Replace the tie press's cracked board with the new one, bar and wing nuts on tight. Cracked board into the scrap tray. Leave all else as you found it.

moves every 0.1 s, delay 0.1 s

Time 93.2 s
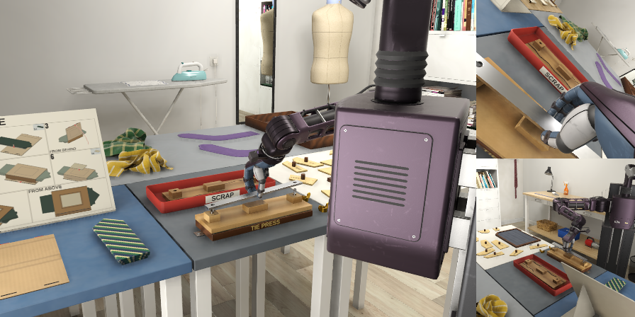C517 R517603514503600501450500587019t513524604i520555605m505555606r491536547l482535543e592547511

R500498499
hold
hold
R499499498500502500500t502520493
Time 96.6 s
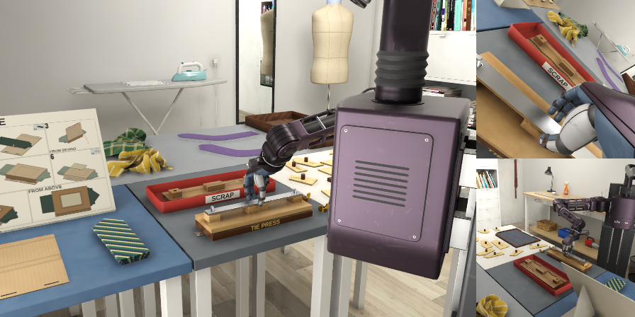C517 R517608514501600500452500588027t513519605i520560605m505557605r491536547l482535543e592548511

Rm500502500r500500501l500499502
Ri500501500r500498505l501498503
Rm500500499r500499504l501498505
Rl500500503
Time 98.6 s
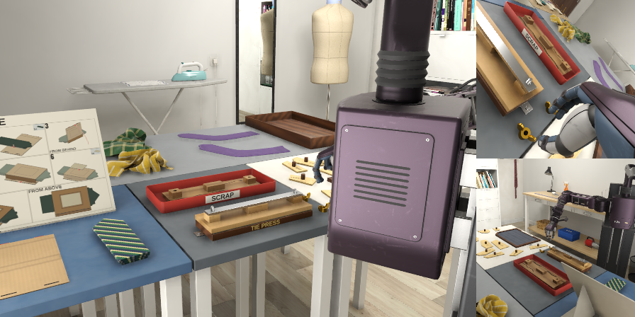C517 R568602530499600500429500571033t513517605i520562605m505562605r491534556l482533550e639539479

R500516501e498507503
Re500503501
hold
hold
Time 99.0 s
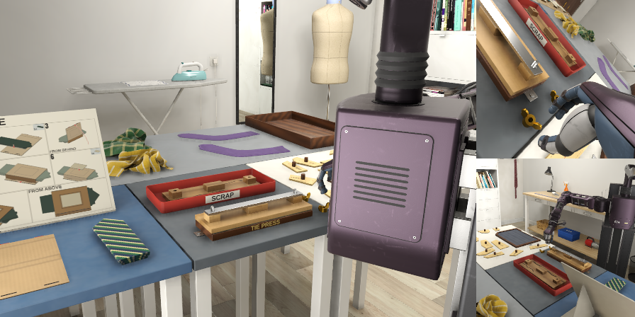C517 R570610531500600500428500570033t513517605i520562605m505562605r491534556l482533550e638541480

R492508496500506499500
R487515493500511499500
R486517494500511500500
R490516496500507500500
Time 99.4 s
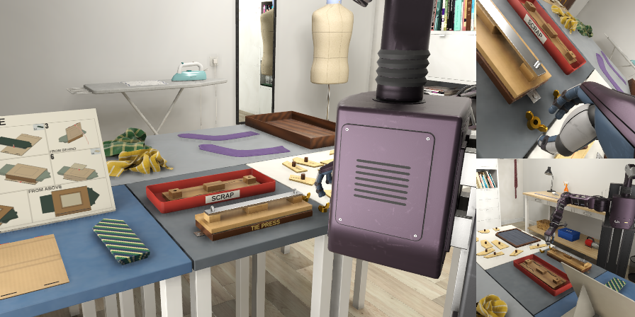C517 R567613529500600500434501575033t513517605i520562605m505562605r491534556l482533550e637544482

R495516497
R498514498500501500500
R499508499
hold
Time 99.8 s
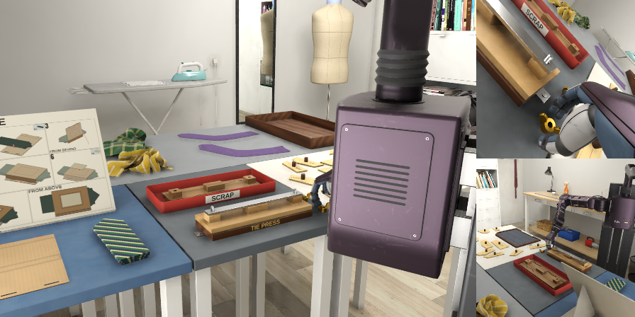C517 R565619528500600499439500579033t513517605i520562605m505563605r491533556l482533550e635547484

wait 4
R499500500
hold
hold
R499500500
hold
hold
Rt500505500i500496500m500495500
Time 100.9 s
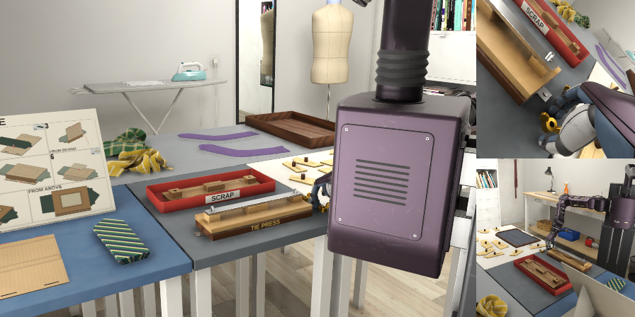C517 R565620529500600499439500579033t513517605i520562605m505562605r491533556l482533550e634547485

hold
Rt500505500i500496500m500495500
Rt500505500i500496500m500495500
Ri500496500m500495500
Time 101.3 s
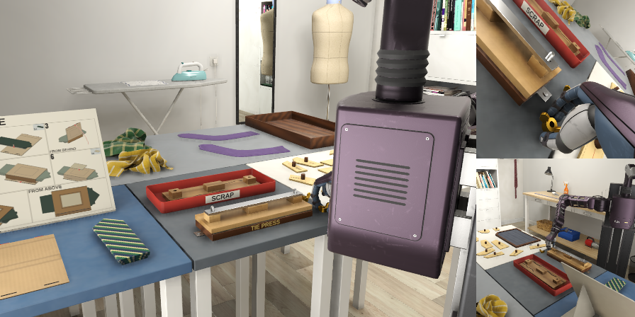C517 R565620529500600499439500579023t513522605i520557605m505557605r491533556l482533550e634547485

Rt499504500i500496500m500495500
Rt499505500i500496500m500495500
Rt500505500i500496500m500495500
Rt500500499i500495500m500499499
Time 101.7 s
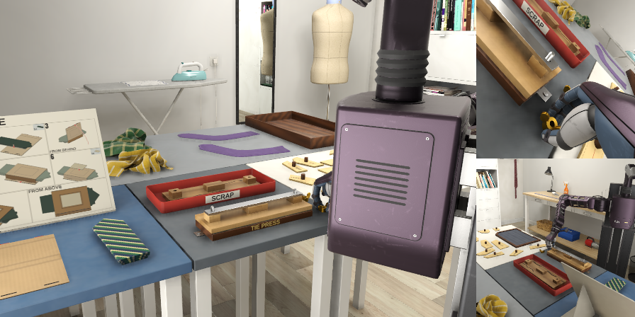C517 R565620529500600500439500579014t512526605i520553605m505552606r491533556l482533550e634547485

R499500499t500504499i500499500m500498499
Rt501509497i499498499m500496498r500500498l500500499
Rt501511497l500500498
R499497500t501508498r500500497
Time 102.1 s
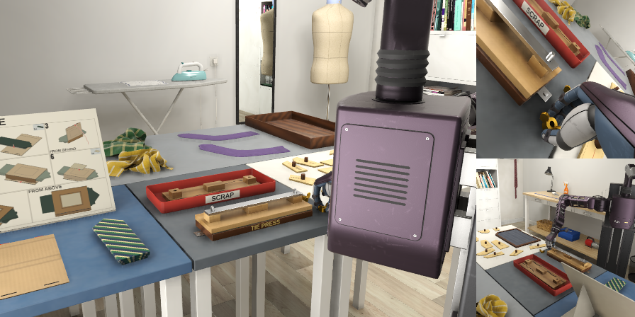C517 R565620529500600499439500579013t513526604i520552605m505551605r491534555l482533549e634547485

R499491499l501500498
R499480499i499496499r500500498l501500498
R499467499r500500498
R497460499501501500500t500507498r500500498l500500498e507494492
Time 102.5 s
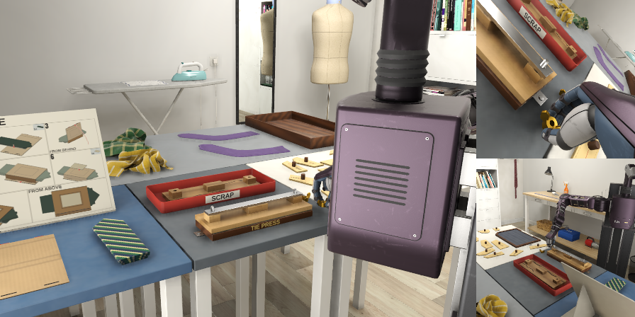C517 R565615529500600499439500579012t513527604i520553605m505551605r491533552l482533547e635546484

R492459499501503500500i500496499r500501498e503497497
R481467499500506500500t500509498
R465481499499511500500m500495498r500501498l500501499
R456495498500514500500i499495498l500501499
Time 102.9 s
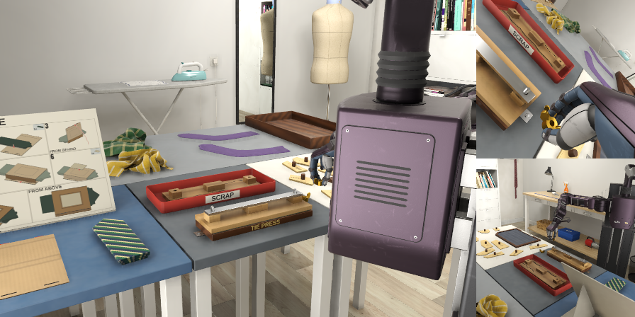C517 R560600528500600500444500583012t513527604i520552605m505551605r492534550l482533545e636544483

R455503498500514500500r500501498l500501499
R466504498500511500500l500501499
R483502499
R496500499
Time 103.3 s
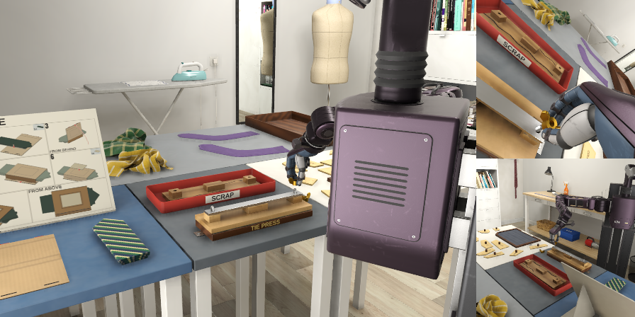C517 R544600528500600500459500591012t513527605i520552605m505551605r492535548l482535544e622545497

hold
Rt500510497i499496499r500501499l500500499
hold
hold
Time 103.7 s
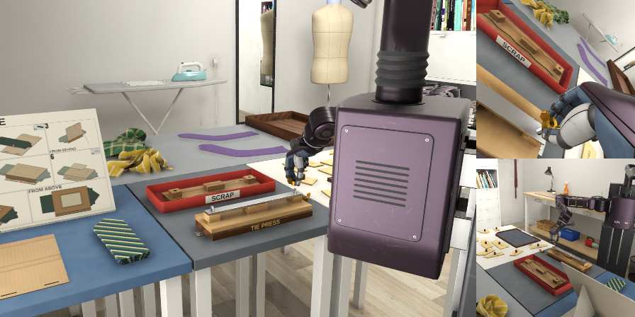C517 R544600528500600500459500591012t513527605i520552605m505551605r492536547l481535543e620545498

R500505499
R501510500
R501511500
R500508499
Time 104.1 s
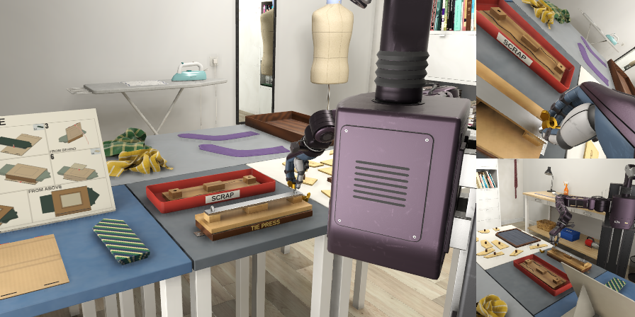C517 R545603529500600500459500591012t513527605i520552605m505551605r492536547l481535543e620545498

R499505499
hold
R499501500
hold
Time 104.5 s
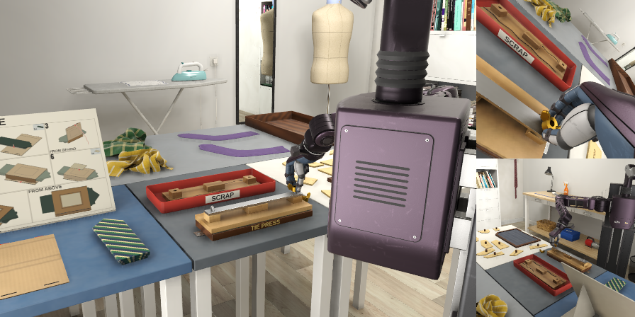C517 R545605528500600500459500591012t512527605i519552605m505550605r492536547l481535543e620545498

hold
Rt500505499i500498500m500498500
Rt500501500i500499500m500499500
Rt500498500i500502500m500502500
Rt500496500i500505500m500504500
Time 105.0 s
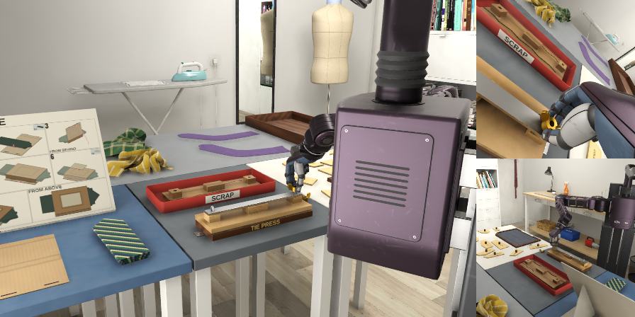C517 R545605528500600500459500591013t512526605i520552605m505551606r492536547l481535543e620545498

Rm500505500
Ri500502500
Rm500503500r500500502l500499503
Rr500499503
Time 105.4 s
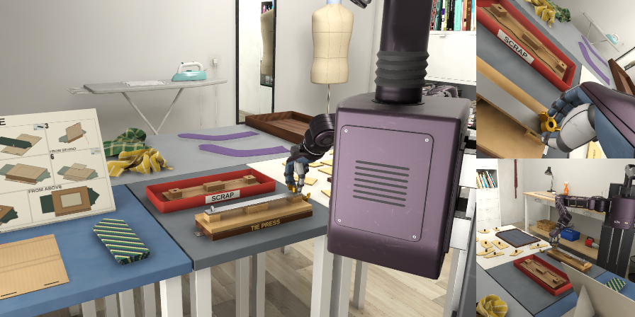C517 R545605529500600500459500591021t512522605i520557605m505555606r492536547l481535543e620545498

Rr500497504l501499505
Rt501500500r500498505
Rr500500503l500500502
Rr500501503l500500501
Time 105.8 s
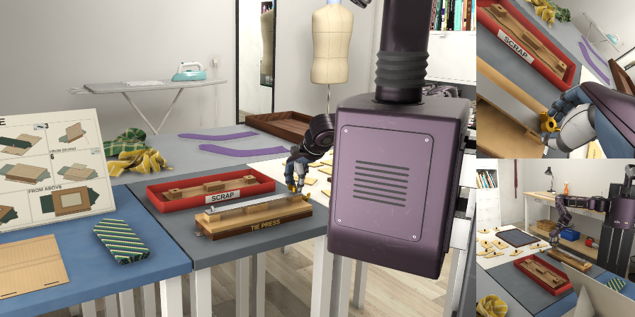C517 R545605529500600500459500591022t512522605i520556605m505557606r492533552l482533547e620545498

Rr500500502l500500501
R500498499t500495500i500505500m500505500
R501486500i500506500r500500501l500500501
R502475504500498500500
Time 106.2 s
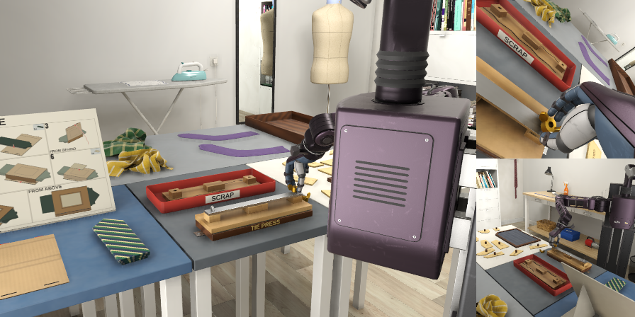C517 R545604529500600500459500591027t513520605i520559605m505559606r492534555l482533549e620545498

R509480515500492500500l501499501
R518492526500486500500e516502486
R523500533500483500500t500499500
R524503535501482500500
